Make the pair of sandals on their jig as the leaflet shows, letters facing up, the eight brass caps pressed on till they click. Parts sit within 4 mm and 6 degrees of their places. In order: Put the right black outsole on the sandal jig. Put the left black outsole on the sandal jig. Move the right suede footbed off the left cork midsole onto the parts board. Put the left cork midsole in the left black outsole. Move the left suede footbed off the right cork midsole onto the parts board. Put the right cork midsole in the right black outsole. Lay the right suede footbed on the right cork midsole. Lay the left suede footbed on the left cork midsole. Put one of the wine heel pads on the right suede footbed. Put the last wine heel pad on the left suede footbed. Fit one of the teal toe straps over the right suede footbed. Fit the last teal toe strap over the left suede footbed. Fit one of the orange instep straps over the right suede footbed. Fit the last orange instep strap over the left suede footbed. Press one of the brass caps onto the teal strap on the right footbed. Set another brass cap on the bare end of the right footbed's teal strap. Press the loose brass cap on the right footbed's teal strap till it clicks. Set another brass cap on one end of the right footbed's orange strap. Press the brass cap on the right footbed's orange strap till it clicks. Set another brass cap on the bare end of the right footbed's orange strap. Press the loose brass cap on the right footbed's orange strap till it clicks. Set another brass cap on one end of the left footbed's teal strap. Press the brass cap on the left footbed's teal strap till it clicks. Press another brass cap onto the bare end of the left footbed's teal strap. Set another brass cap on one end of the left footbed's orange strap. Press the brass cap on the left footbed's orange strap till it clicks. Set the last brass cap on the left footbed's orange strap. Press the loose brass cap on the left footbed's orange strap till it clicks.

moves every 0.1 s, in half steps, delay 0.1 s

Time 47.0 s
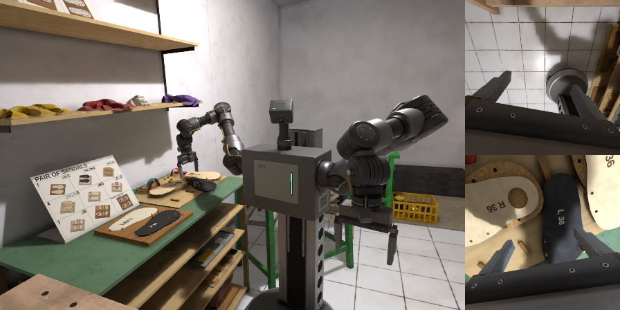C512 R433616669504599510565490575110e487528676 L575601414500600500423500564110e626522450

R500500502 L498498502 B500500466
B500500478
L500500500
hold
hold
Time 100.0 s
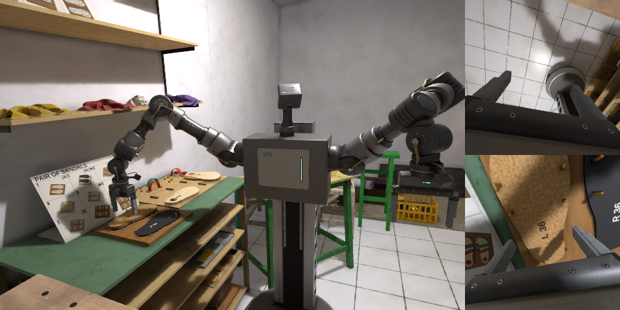C512 R375624553500600500590500457105e420512579 L617586424500600500408500540110e657507472

R533482589502528500500
R542482611504532501500
R548484622506536499500e537470579
R548486624506538499500e540472574
R549488626506538501500e545474571
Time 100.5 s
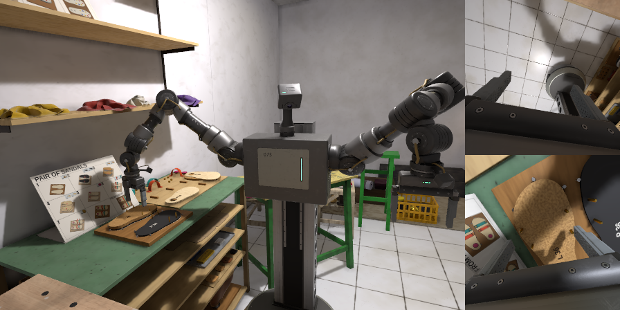C512 R384620577501600503577501436110e428505599 L617586424500600500408500540110e657507472

R549490626506538501500e547476569
R549488628506538501500e550478565
R549488628506538501500e548480561
R549490628506538503500e551482558
R549494626506538503500
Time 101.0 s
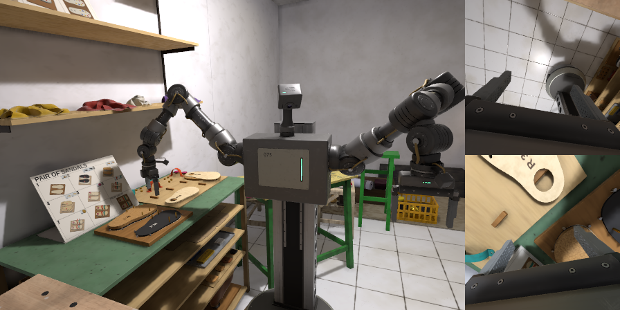C512 R396617608501600507552506415110e440500615 L617586424500600500408500540110e657507472

R549494626508540503500
R549494626508538501500
R546496622506536503500
R541498613506534503500e535498534
R535498593506528503500e513492498
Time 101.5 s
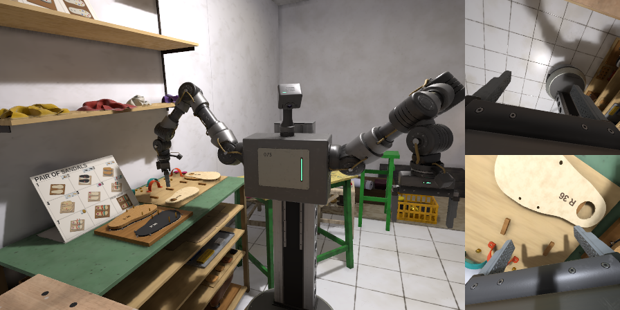C512 R408616639501599511522510403110e451499628 L617586424500600500408500540110e657507472

R527496570504522501500e497490479
R516496539e495492483
R506498515502504500500
hold
hold
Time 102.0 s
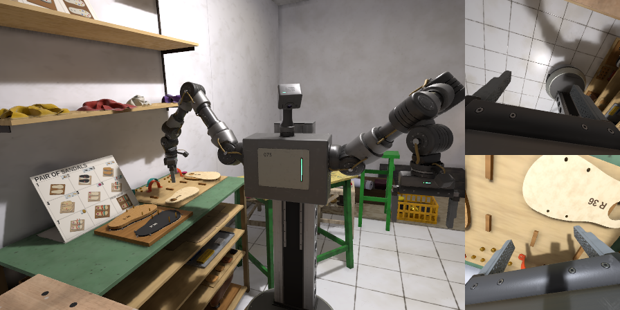C512 R412616651501599513509513401110e451497625 L617586424500600500408500540110e657507472

hold
B500500496
B500500484
B500500466
R501502504 L496498501 B500500450
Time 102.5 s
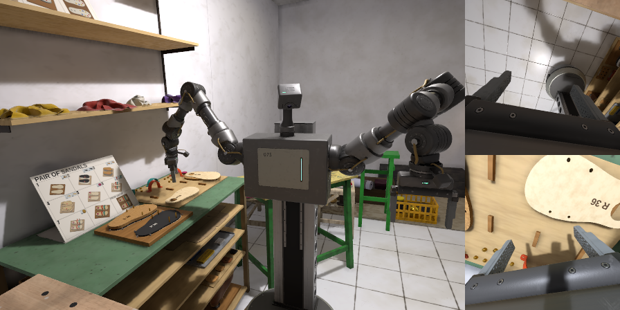C512 R415615655502599513506513401110e453497630 L613586422500600500410500543110e652507468

B500500439
L496500499 B500500434
B500500434
B500500439
B500500448
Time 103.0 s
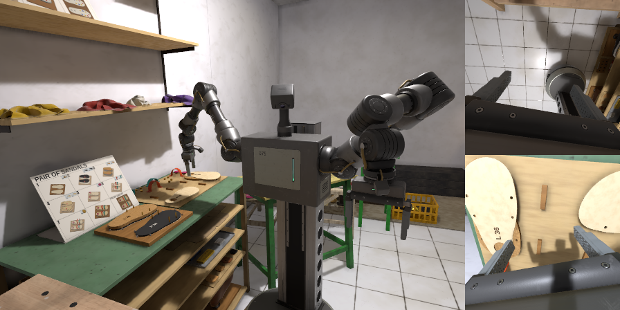C512 R438616687505599512483513402110e470497654 L576586415500600500422500562110e625507450

R500498500 B500500462
L502498500 B500500480
R498498498
R499498496 L504500499
L504502499
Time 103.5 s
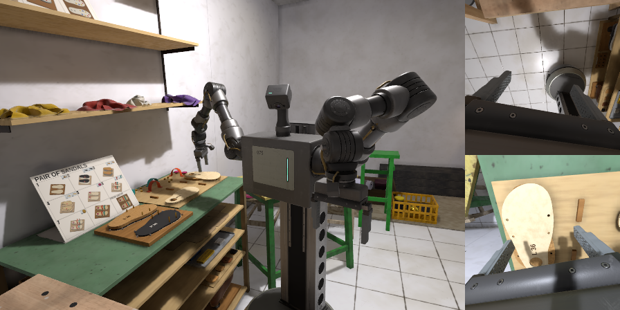C512 R449616699506599512474513404110e476497661 L562586414500600500428500570110e616507446

hold
hold
hold
R500500500
hold
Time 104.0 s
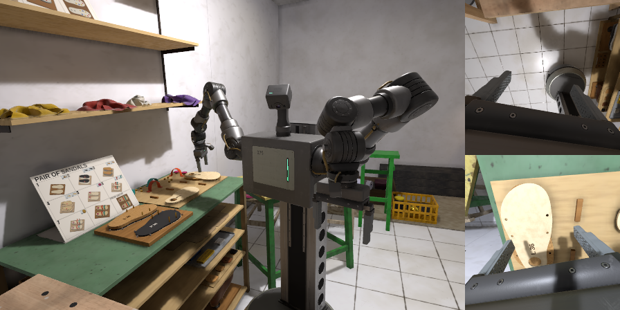C512 R449616698506599512474513404110e476497661 L562586414500600500428500569110e616507446

hold
R486500522
R470502546
R454508565
R452518569
R462532554
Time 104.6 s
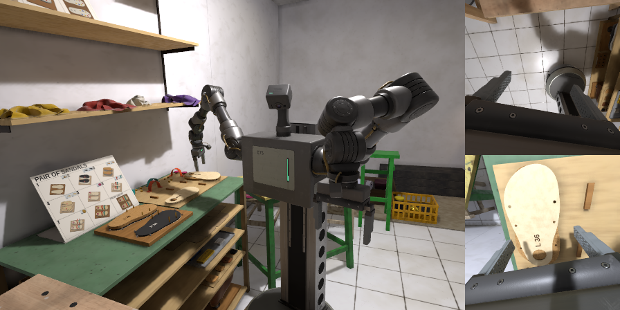C512 R441617709506599512474513404110e471504665 L562586414500600500428500569110e616507446

R478540533
R492530513
R497512504502498502500
hold
hold
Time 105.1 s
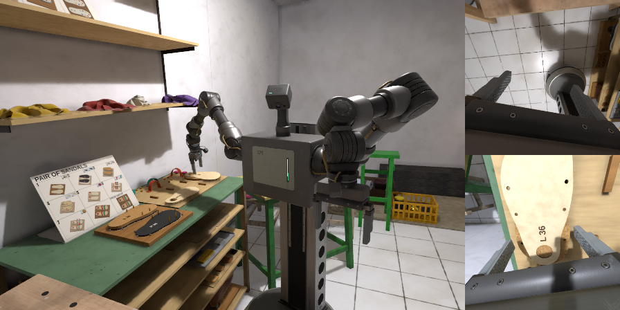C512 R438623713505599512475513404110e468509669 L562586414500600500428500569110e616507446

hold
R502512500
R502524502500502498500
R504534503
R501536504
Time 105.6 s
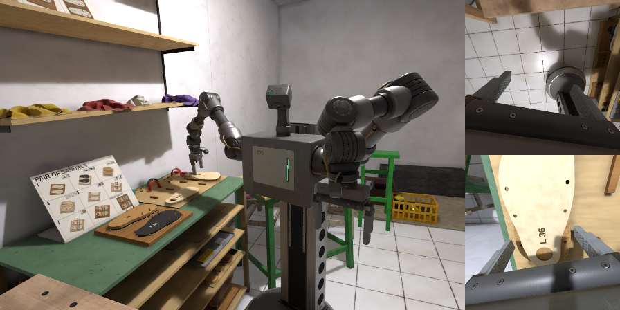C512 R439627714506599512474514404110e467511671 L562586414500600500428500569110e616507446

R501534504502500500500
R502526502
R502514502
hold
hold
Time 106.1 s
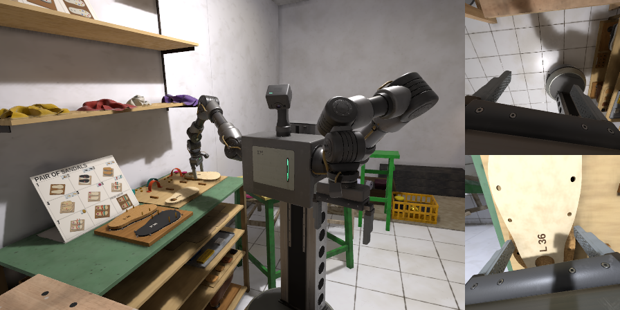C512 R439631714506599513474514404110e466515673 L562586414500600500428500569110e616507446

R502502500500500500460
R500502500500500500460
R500502500500500500460
R500502500500500498460
R502500500500500498490
